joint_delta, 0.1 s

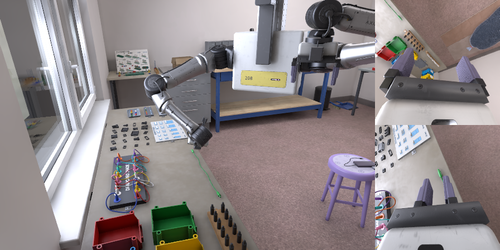R joints 71 39 -120 110 96 -102 54, 261 -270 100, -66 -52 -54, -49 84 -20, 26. L joints 107 51 -83 117 109 -103 69, 429 221 482, 0 0 -100, 0 100 0, 94. Torso joints 356. Base. Camera 1225 250 634, -80 -47 -37, -49 87 -4

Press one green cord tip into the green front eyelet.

R483473491469498478409500 B500500500
